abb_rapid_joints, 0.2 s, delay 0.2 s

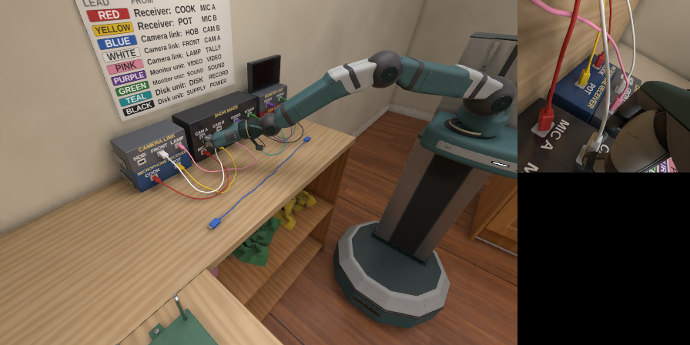R joints 49 71 54 -23 -79, 604 -677 104, 5 -96 -28, 100 4 2, 7, tips 16 30 124, 16 60 125, 7 45 63. Torso joints 650. Base. Camera 1040 -32 540, -58 -53 -62, -67 74 0
MoveAbsJ [49.2,71.0,54.2,-23.2,-79.1], vmax, fine, tool0;
g_MoveTo 7.3;
Set_thumb [15.7,30.0,124.0];
Set_index [15.6,59.9,125.1];
Set_middle [6.5,44.8,62.6];
Set_torso [650.0];
Set_base [0.0,0.0,0.0];

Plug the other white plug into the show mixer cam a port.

MoveAbsJ [49.4,71.6,53.0,-22.8,-79.1], vmax, fine, tool0;
g_MoveTo 0.0;
Set_thumb [15.7,44.1,119.9];
Set_index [17.6,46.9,121.1];
Set_middle [6.5,44.8,63.4];
Set_base [-0.1,0.0,0.0];
